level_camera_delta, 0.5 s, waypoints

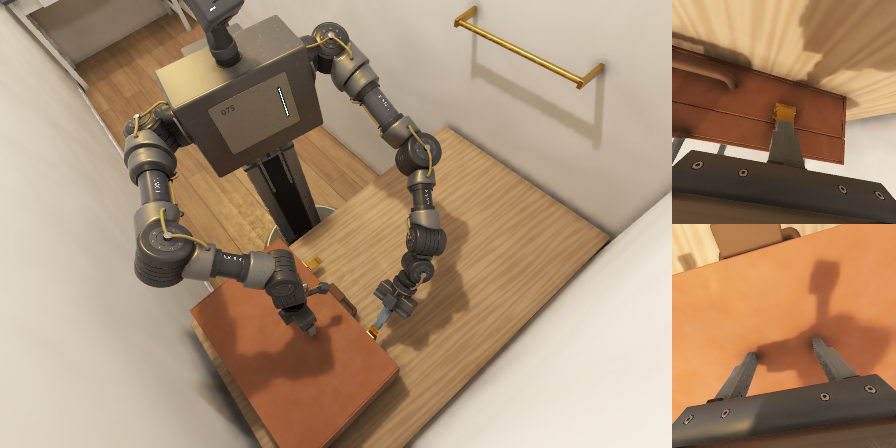R -237 1003 257, -5 99 -9, 65 -3 -76, 78. L -26 1048 249, -56 59 -59, 73 0 -69, 0. Base. Camera 1927, -12 87 48, 99 14 0

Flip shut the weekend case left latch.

R499511499498500499501 L490497491500500500501 B500500500
